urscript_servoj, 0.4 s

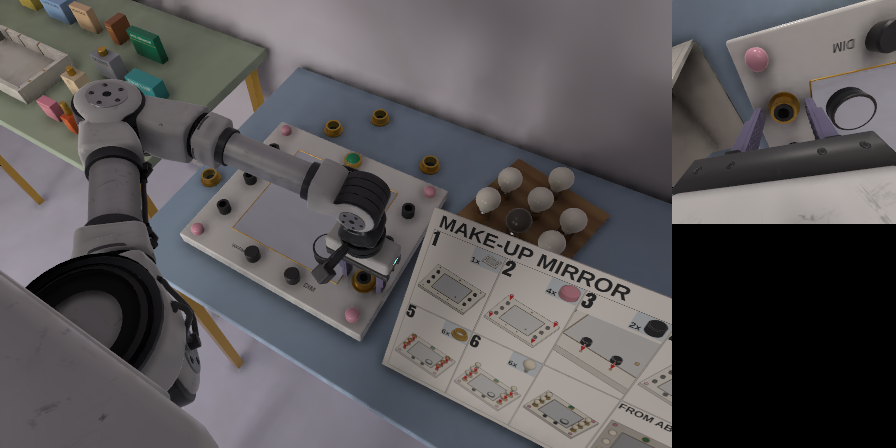R joints -55 91 103 136 99 80 99, 563 -69 51, 0 -1 -100, -1 100 -1, 56. Torso joints 663. Base. Camera 243 -260 787, 44 33 -83, 53 -85 -6
servoj([-0.9683, 1.5863, 1.7983, 2.3717, 1.7286, 1.3939, 1.7195])
rq_move(124)
set_torso([0.663])
set_base([0.000, 0.000, 0.0000])

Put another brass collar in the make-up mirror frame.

servoj([-1.0503, 1.6276, 1.6889, 2.3729, 1.6207, 1.4394, 1.7149])
set_torso([0.661])
